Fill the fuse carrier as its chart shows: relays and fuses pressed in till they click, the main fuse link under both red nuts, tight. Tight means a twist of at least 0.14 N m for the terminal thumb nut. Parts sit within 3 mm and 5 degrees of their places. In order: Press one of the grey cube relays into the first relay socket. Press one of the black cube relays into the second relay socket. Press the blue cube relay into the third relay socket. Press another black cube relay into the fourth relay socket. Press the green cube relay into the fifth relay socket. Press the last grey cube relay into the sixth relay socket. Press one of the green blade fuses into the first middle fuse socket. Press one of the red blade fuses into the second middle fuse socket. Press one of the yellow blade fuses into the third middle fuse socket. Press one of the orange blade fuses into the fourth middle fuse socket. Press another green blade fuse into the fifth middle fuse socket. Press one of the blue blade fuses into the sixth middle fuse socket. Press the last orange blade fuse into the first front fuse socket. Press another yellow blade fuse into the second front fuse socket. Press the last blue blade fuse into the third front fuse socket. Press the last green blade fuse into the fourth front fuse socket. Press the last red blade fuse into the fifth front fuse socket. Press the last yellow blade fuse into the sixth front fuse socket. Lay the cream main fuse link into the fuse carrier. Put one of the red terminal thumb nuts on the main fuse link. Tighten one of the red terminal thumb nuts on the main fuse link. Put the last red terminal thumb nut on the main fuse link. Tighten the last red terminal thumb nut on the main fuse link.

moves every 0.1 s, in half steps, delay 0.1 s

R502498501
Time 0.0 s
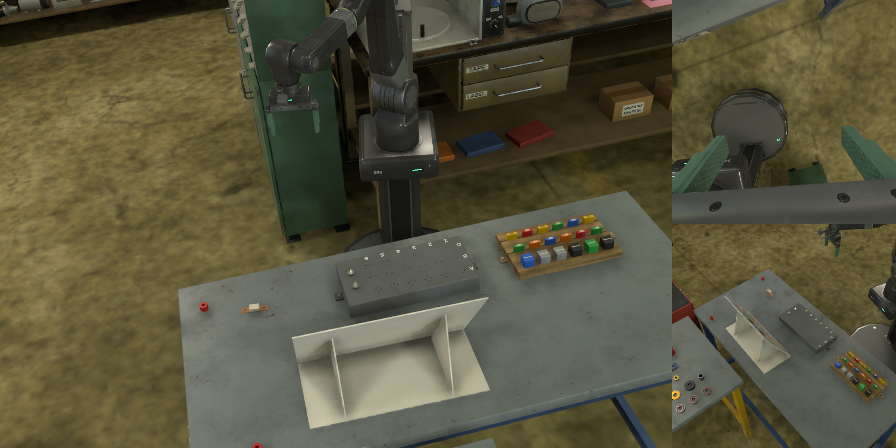C540 R449779681500600500400500502110e510698747

B504502500
R502500501 B514507500
B528515500
B540521500
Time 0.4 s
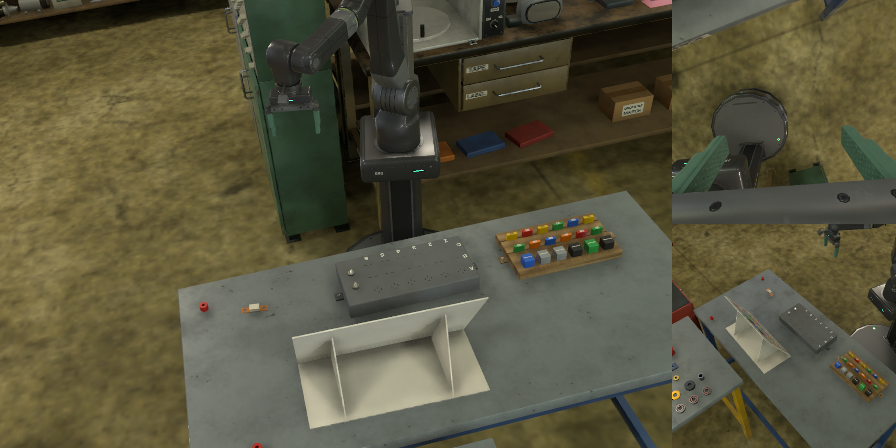C540 R451779678500600500400500502110e512698745

B548525500
B551526500
B550526500
B544523500
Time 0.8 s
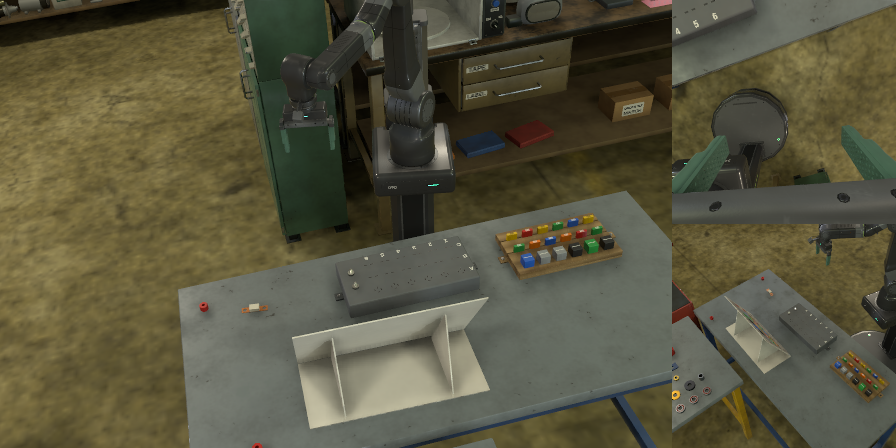C540 R461779656500600500400500502110e521698725

B534517500
B521510500
hold
hold
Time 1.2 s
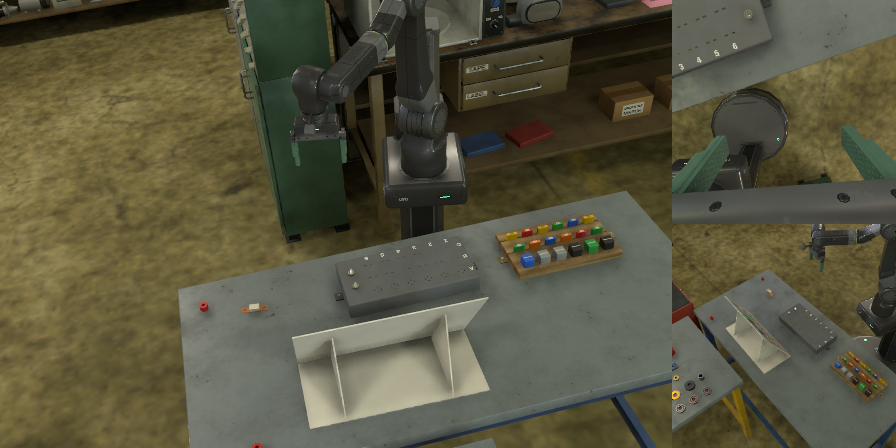C540 R468779643500600500400500502110e528698710

hold
hold
hold
hold
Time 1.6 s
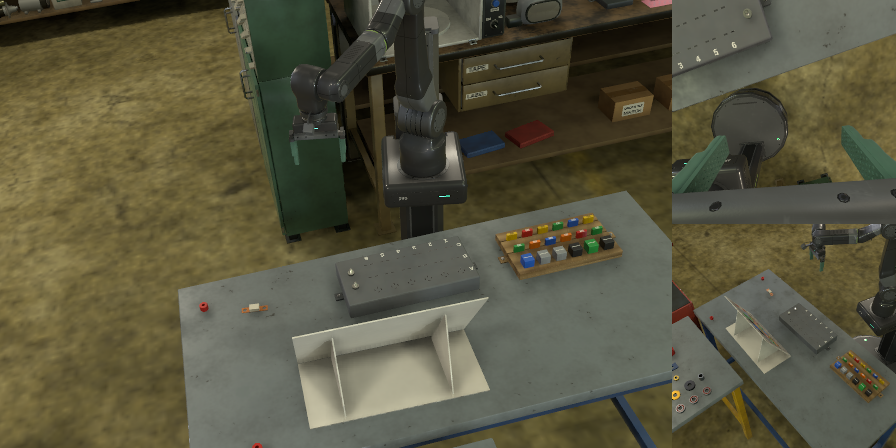C540 R467779644500600500400500502110e528698710

hold
R521506498500510500460
R543514491500522500460
R568520484499526502460
R585524479499524502500
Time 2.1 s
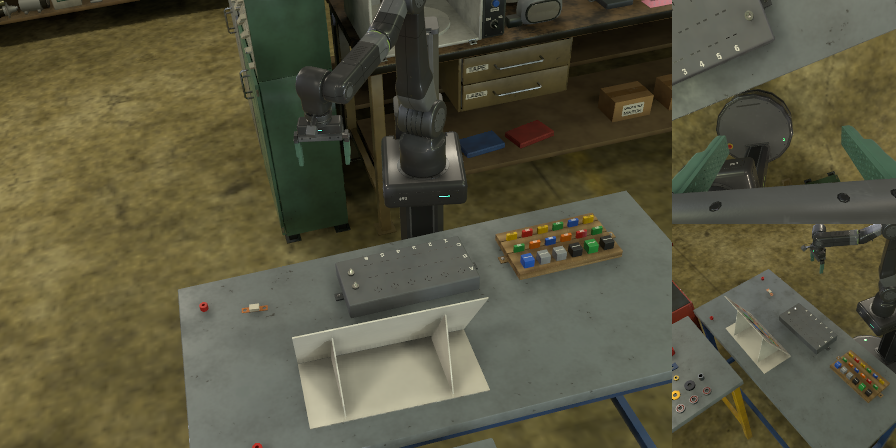C540 R471781643500600500401500510110e530698711

R597528477500524500460
R599532477500526497460
R599532477498526499469
R601532478498524499500
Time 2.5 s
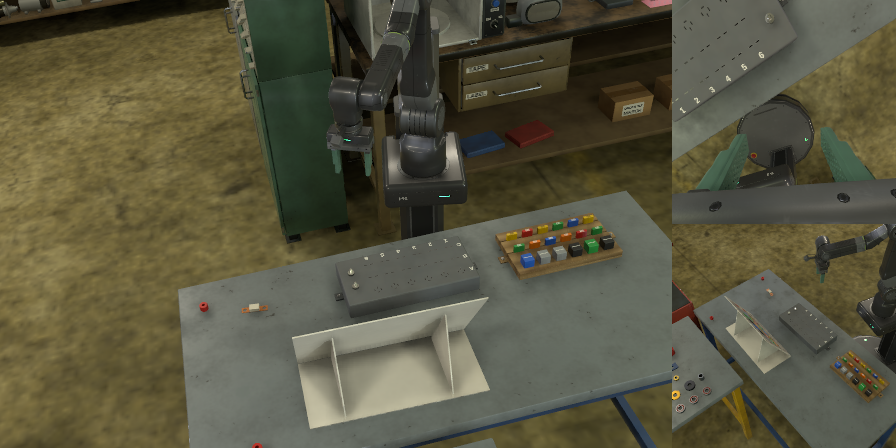C540 R491787638500600500404500529070e535697713

R602532476498524499500
R600532475500526500500
R600532475501526498500
R600532475500524497500
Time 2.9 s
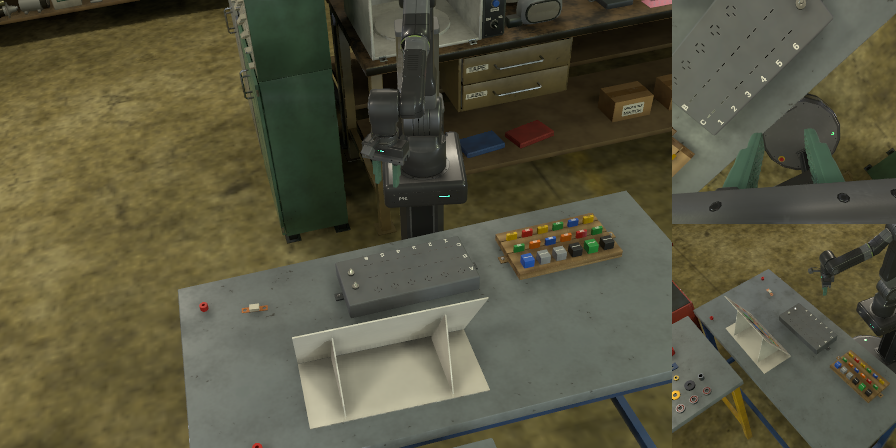C540 R512794633499600500411499546039e539697713

R600534475498524499500
R600532475498526499500
R600532475500526497500
R600532475500524497500
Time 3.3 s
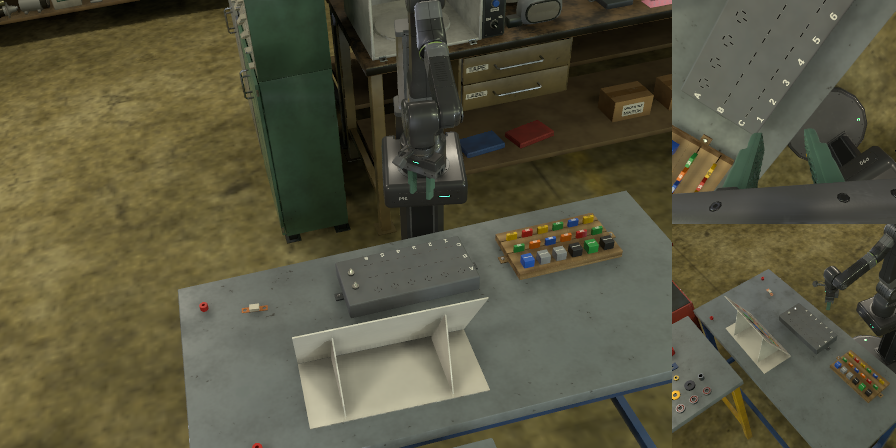C540 R534801628499600500422499562039e543698708

R600534475498524499500
R600532475498526499500
R600532475500526497500
R600532475500524497500
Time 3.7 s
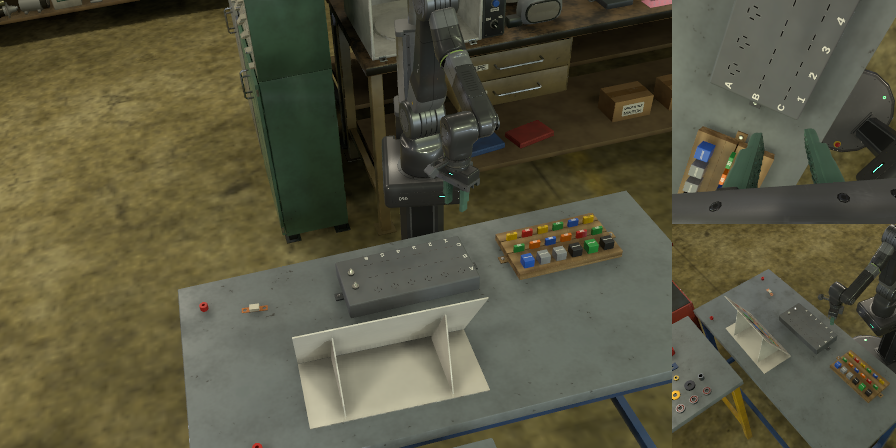C540 R553808623499600500433499574039e549700700

R600532475500524500500
R600532475500526500500
R599532474498526499500
R598532476500524497500
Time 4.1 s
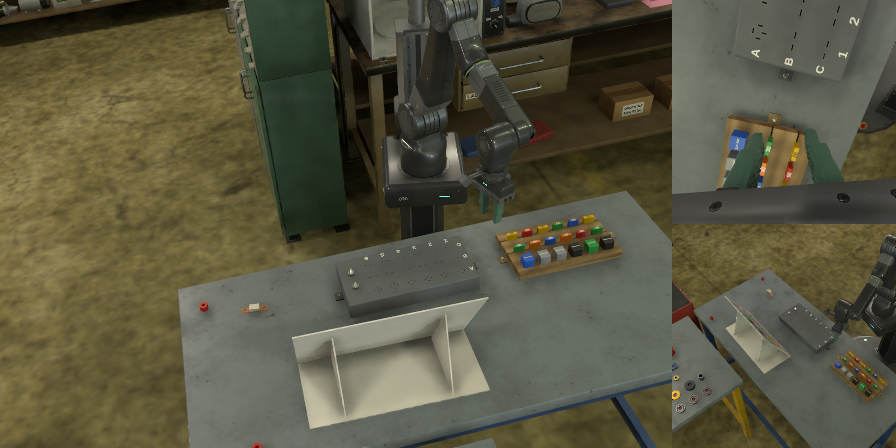C540 R574815618499600500448499585039e559704691

R598532476500524497500
R597534477498526499500
R585532479498526499500
R568530484498524499500
